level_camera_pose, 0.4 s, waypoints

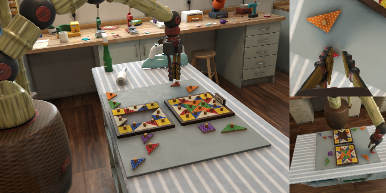R 107 528 1364, 0 100 -2, -72 -2 -69, 23. Base. Camera 597, -3 42 91, 100 7 0
R527632591500600498428498431023 B500500500

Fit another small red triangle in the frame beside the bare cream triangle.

R531633598500600499430499429023
